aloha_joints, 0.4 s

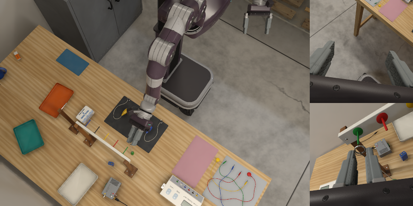R joints 82 57 25 86 -1 -56 -156, 142 -779 286, 13 -92 -37, -93 2 -37, 19. L joints -20 -6 49 127 138 41 8, 335 -19 390, 41 -62 -67, -83 -55 0, 94. Torso joints 932. Base. Camera 394 -935 1554, -20 27 -94, 82 57 -1
[-0.351, -0.099, 0.861, 2.224, 2.404, 0.717, 0.142, 1.00, 1.436, 0.990, 0.433, 1.504, -0.009, -0.974, -2.729, 0.20, 0.932, 0.000, 0.000, 0.000]

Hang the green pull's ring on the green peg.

[-0.351, -0.099, 0.861, 2.224, 2.404, 0.717, 0.142, 1.00, 1.431, 1.028, 0.406, 1.447, -0.004, -0.929, -2.730, 0.15, 0.932, 0.000, 0.000, 0.000]
